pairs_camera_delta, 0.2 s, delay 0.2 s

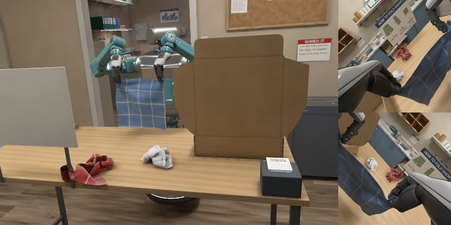R -269 -170 1522, 7 96 28, -9 29 -95, 0, tips 15 40 124, 22 52 125, 4 52 124. L -45 -169 1462, 6 96 28, 39 -28 88, 0, tips 14 -39 125, 20 -47 124, 4 -47 126. Base. Camera 536, -7 -96 -27

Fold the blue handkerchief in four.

R: position x=+6 y=-2 z=+27 rotation rx=+2.9 ry=+0.1 rz=-1.0 thumb thumb_x=+2 thumb_y=+8 thumb_z=-3 index index_x=-1 index_y=-7 index_z=-3 middle middle_x=+0 middle_y=-1 middle_z=+0 | L: position x=+7 y=-2 z=+28 rotation rx=+3.1 ry=+0.5 rz=-0.9 thumb thumb_x=+2 thumb_y=-15 thumb_z=-5 index index_x=+0 index_y=+6 index_z=-3 middle middle_x=+0 middle_y=+4 middle_z=-2 | base forward=+0 left=+0 turn_left=+0.0
